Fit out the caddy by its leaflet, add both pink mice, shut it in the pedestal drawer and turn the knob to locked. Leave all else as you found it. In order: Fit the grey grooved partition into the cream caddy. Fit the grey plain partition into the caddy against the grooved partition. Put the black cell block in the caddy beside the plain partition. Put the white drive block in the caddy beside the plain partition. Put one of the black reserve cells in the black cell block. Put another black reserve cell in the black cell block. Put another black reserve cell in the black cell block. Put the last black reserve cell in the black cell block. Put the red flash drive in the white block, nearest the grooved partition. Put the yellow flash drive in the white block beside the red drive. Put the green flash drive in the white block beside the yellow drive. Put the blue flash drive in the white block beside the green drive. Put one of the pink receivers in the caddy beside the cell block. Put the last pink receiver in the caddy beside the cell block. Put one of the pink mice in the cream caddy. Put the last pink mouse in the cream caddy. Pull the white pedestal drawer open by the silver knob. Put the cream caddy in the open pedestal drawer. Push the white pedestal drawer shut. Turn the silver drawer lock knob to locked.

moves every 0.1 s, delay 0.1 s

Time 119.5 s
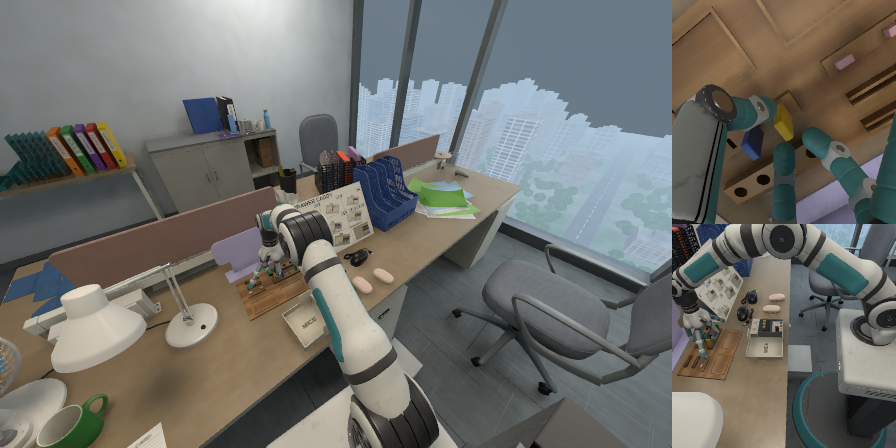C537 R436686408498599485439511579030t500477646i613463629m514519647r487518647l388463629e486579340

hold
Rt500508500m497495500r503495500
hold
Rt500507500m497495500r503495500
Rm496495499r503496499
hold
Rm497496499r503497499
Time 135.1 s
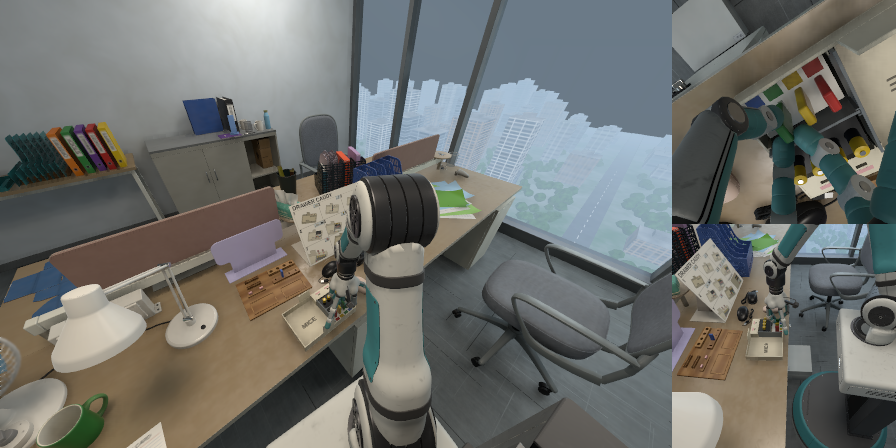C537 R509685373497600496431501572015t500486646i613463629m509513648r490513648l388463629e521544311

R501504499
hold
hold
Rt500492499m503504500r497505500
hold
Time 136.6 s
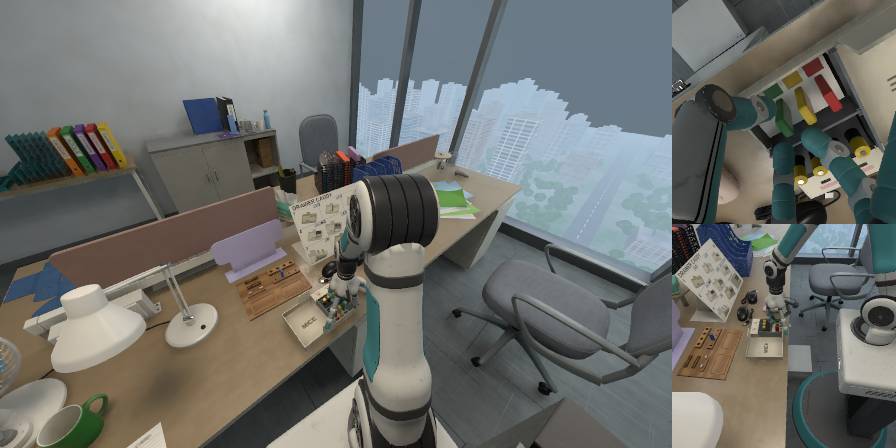C537 R509683373497600496431501572029t500477646i613463629m513518647r487518647l388463629e521544311

R473479516498502500500
R464488522498502500500
R459496525498502500500
R458500526498502500500
R458500526498501500500
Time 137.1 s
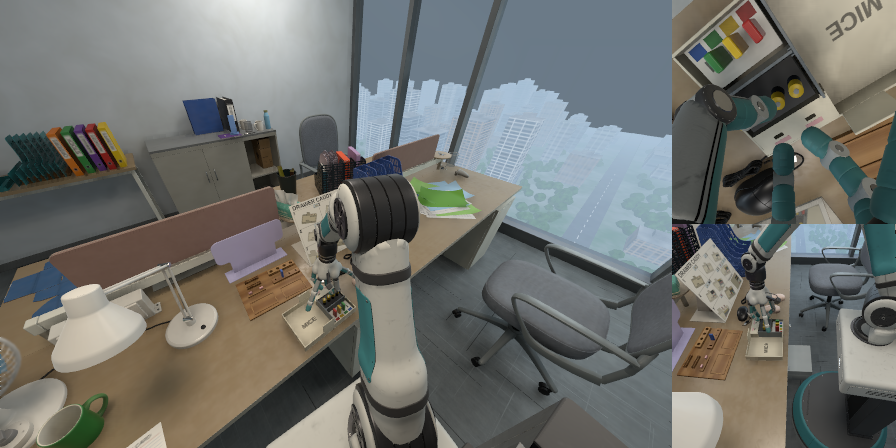C537 R491676383498600493433504575030t500477646i613463629m513518647r486518647l388463629e516545313

R458499526498502500500
R458499525498502501500
R459500525499502501500
R459500526499502500500
R459499526498502500500
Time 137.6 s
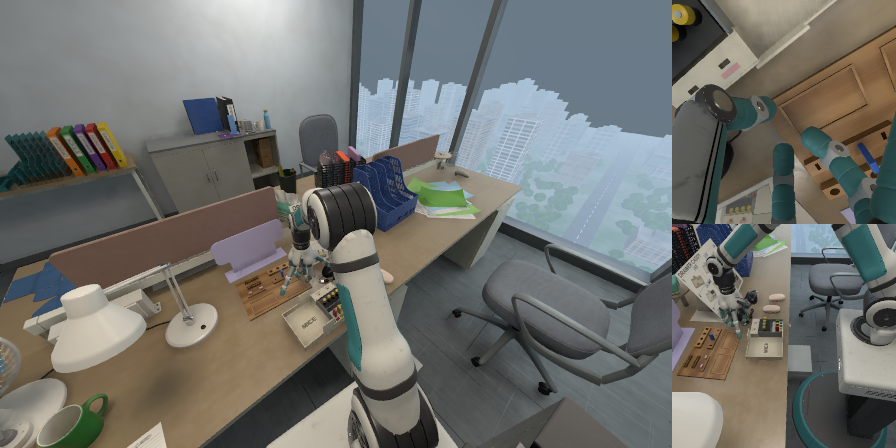C537 R467676398498599489436507577030t500477646i613463629m513518647r486518647l388463629e504555326

R459499526498502501500
R459500525499502501500
R462501523499502500500
R473507516
R486513509
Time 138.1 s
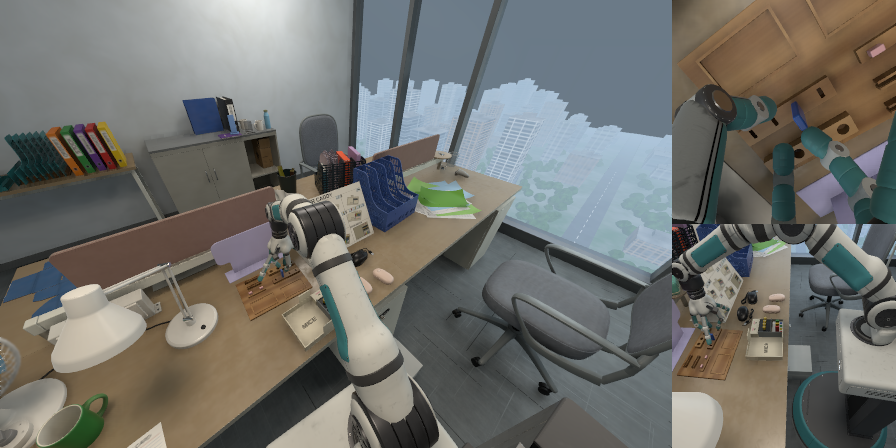C537 R445677411499599485439511579030t500477646i613463629m513518647r486518647l388463629e493571338

R495510504500500501500
hold
hold
hold
R501504499
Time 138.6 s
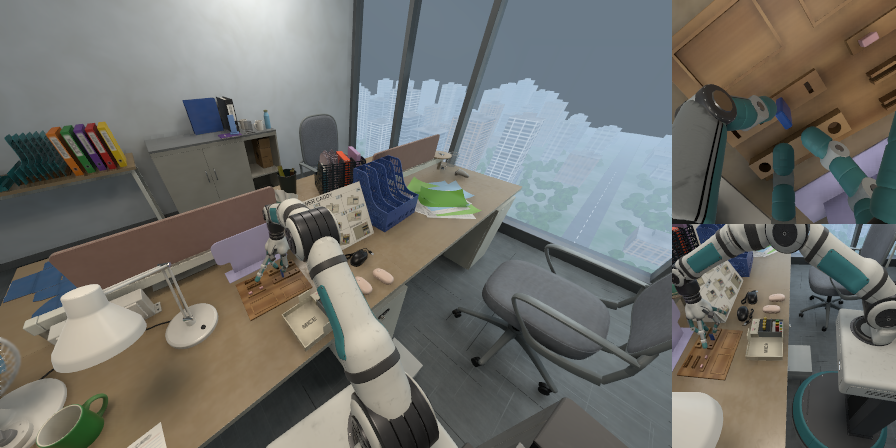C537 R443681412498599485439511579030t500477646i613463629m513518647r486518647l388463629e490577341

R501510500
R500513500
R500511500
R501505499
hold
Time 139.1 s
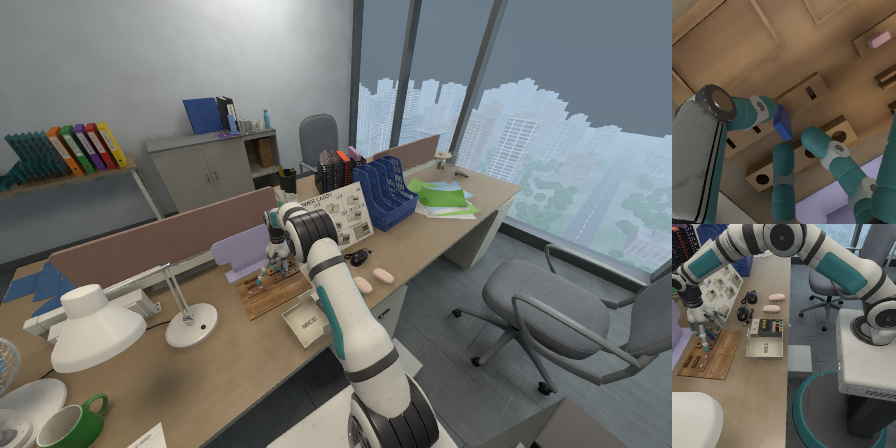C537 R443686412498599485439511579030t500477646i613463629m513518647r486518647l388463629e489579342

hold
hold
Rt500508500m497495500r504496500
Rt500509500
Rm497495500r504496500
Rt500503500m497496499r503495499
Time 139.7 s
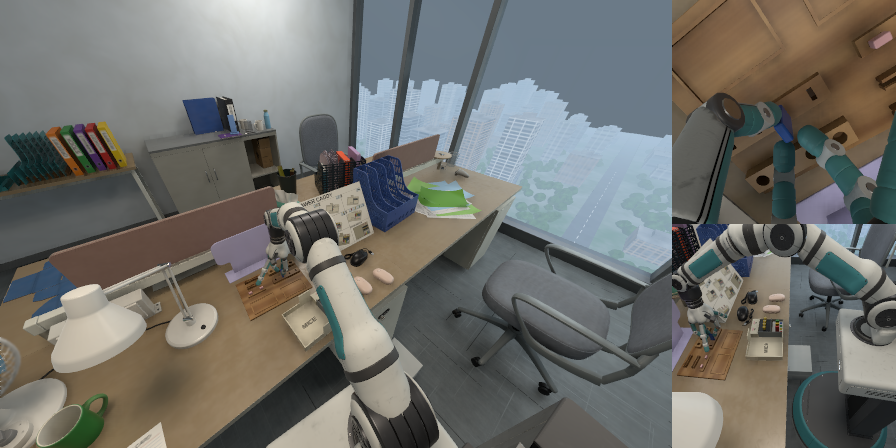C537 R443686412498599485439511579020t500484647i613463629m511515647r489516647l388463629e489579342

hold
Rt500501500m496496499r504494498
Rt500502499m496496499r504494498
Rt500504498m495496499r505494498
Rt500505498m495496499r506494498
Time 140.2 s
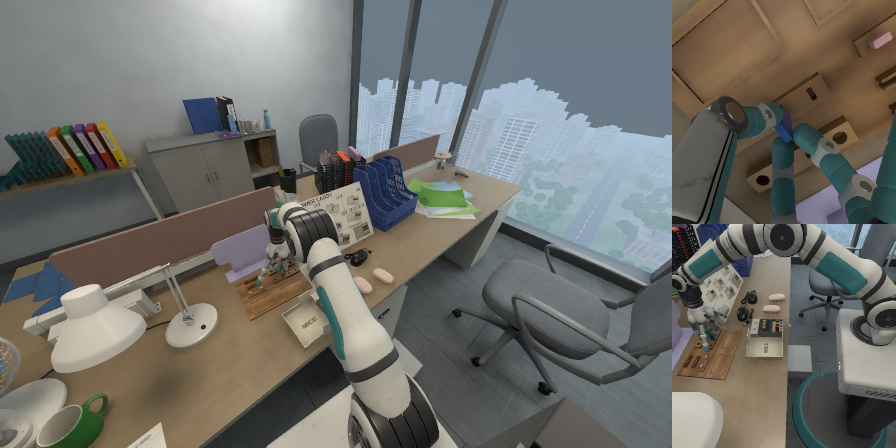C537 R443686413498599485439510579015t500484647i613463629m509511647r490512648l388463629e489579342

R501500500t500507497m494496498r507494496
Rt500508496m494497496r508495495
R501500499
R501498499
R501487499
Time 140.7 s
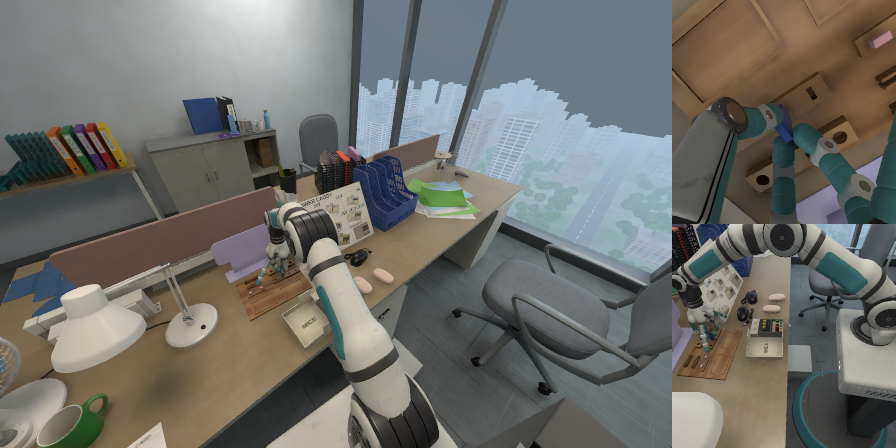C537 R443686413498599485439511579014t500485647i613463629m509512647r491512648l388463629e489579342

R502474499
R505462497
R511459494500499500500
R526469487
R541484479500498500500
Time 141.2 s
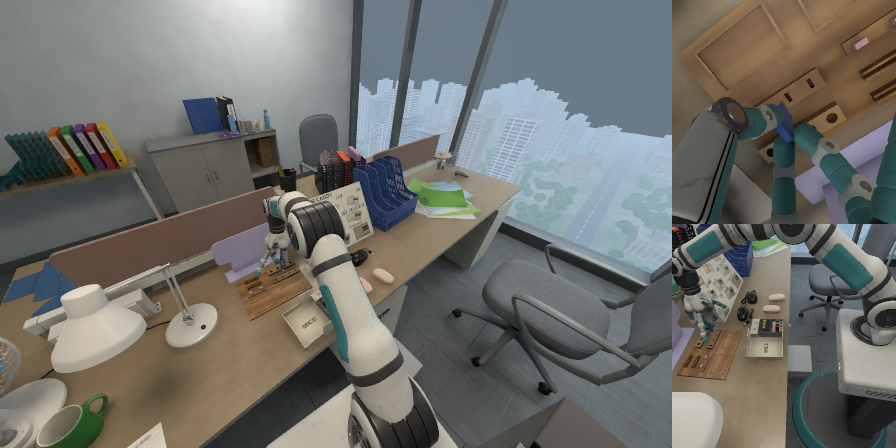C537 R448669410498599486438510578014t500485647i613463629m509512647r491512648l388463629e495568335

R548493475
R549497475499498500500
R549499475
R549499475500498499500
R549499474500498499500
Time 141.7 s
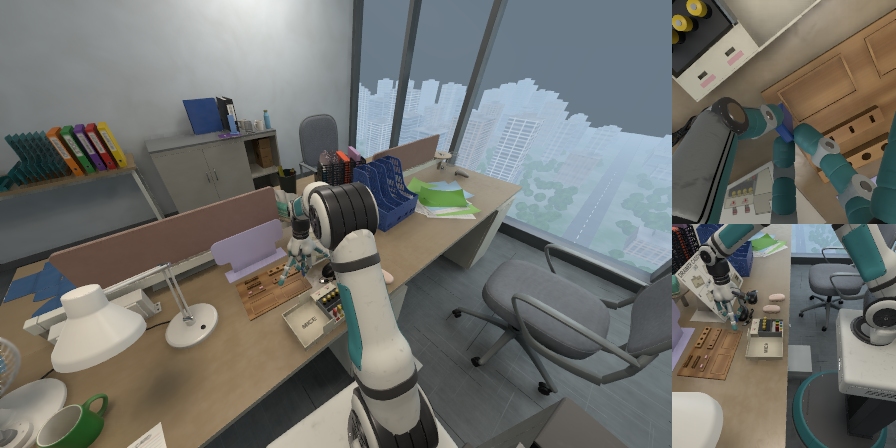C537 R472668397498599485436510576014t500485647i613463629m509512647r491512648l388463629e505555326

R549499474499498500500
R549499474499498500500
R548499475500498499500
R548500474500498499500
R546503475
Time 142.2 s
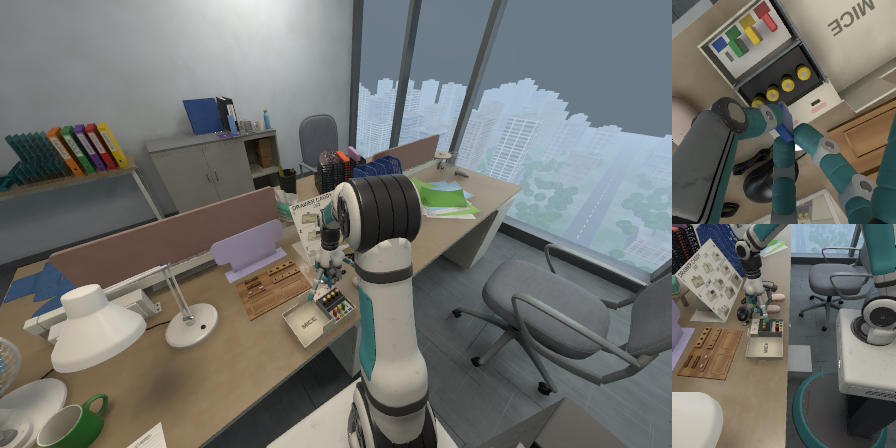C537 R498668384499599486433510574014t500485647i613463629m509512647r491512648l388463629e517545314

R537516481
R525529487500499499500
R513530493
R504523498
R500512499
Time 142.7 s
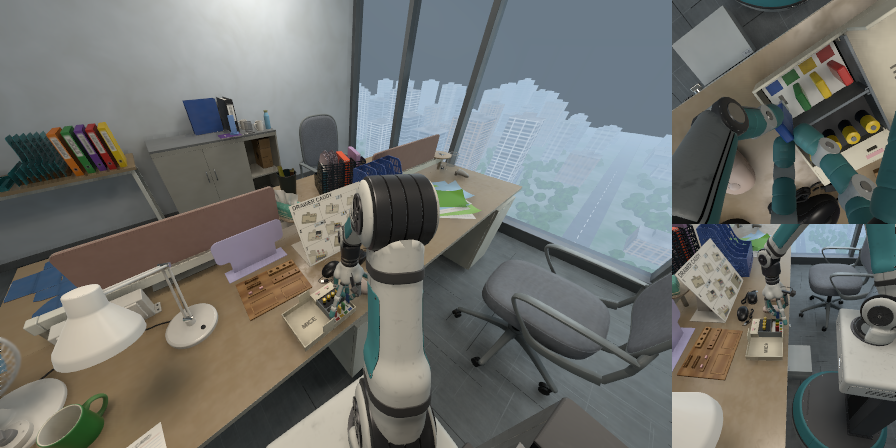C537 R513680376499599485432510573014t500485647i613463629m509512647r491512648l388463629e522545315

R500503500500500500500
hold
hold
R500500499
R500502498504500500500
R501503498507500499500
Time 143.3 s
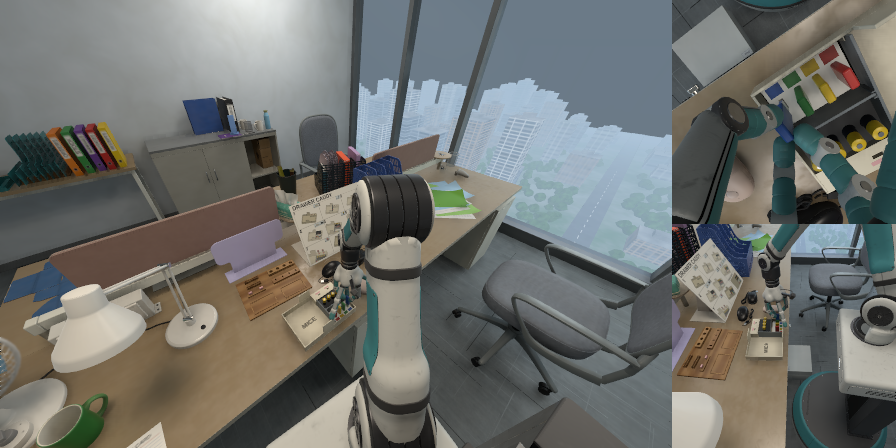C537 R513681376499599485432510573014t500485647i613463629m509512647r491512648l388463629e521546316

R501502498
R500502499
R500503500
R501504500
R501504499
